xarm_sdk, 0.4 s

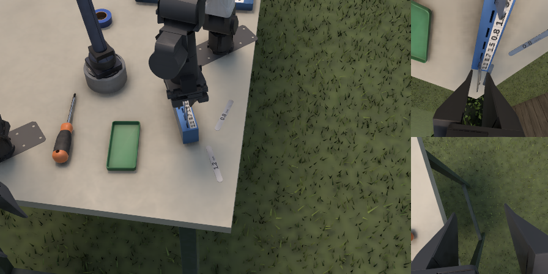R 346 -349 115, 36 35 -87, 65 -76 -4, 75. L 245 74 98, 24 -9 -97, 33 94 0, 22. Camera 898 -306 970, -50 34 -80, 55 83 0
right.set_servo_cartesian([345.9, -348.7, 115.1, -177.2, -29.9, 39.1])
right.set_gripper_position(850)
left.set_servo_cartesian([245.2, 73.9, 98.4, 179.9, 15.0, 160.5])
left.set_gripper_position(251)

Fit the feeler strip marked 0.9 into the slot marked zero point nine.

left.set_servo_cartesian([241.7, 75.8, 99.7, 179.9, 14.8, 160.8])
